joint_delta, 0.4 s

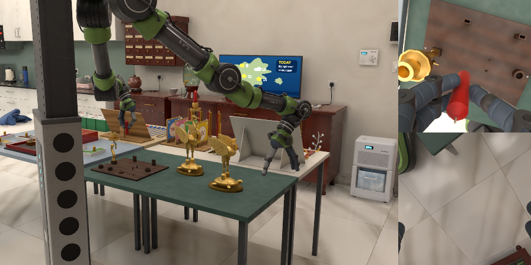R joints 4 46 29 -3 -115 -4, 630 -259 931, 0 0 -100, 100 0 0, 126, tips 0 -75 146, 12 74 147, -12 74 147. L joints 66 25 71 34 -109 71, 344 675 958, -2 7 -100, 63 -77 -7, 7, tips 0 12 146, 12 -13 147, -12 -13 147. Torso joints 768. Base. Camera -312 -1371 1377, 46 86 -21, 88 -47 1

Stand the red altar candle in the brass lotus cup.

R500502497500502500500 L576571410503523530493t500490496i500508497m500510496 B500500500
